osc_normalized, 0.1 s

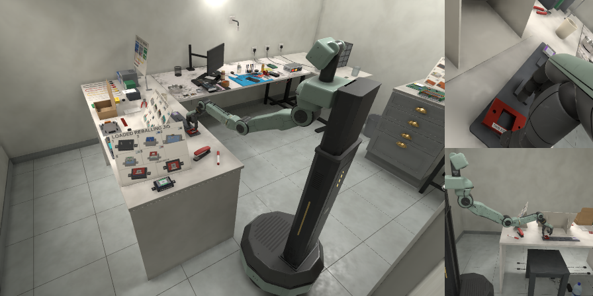R 886 89 56, 0 0 -100, 100 -2 0, 36, tips 19 18 149, 20 94 150, 8 52 90, -13 48 80. Base. Camera -406 1074 1019, 57 -58 -58, -69 -72 4

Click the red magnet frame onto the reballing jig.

[0.001, 0.001, -0.043, 0.000, 0.000, 0.000, 0.38, 0.000, 0.000, 0.000, 0.000, 0.000, 0.000, 0.000, 0.000, 0.000, 0.000, 0.000, 0.000, 0.000, 0.000, 0.000]
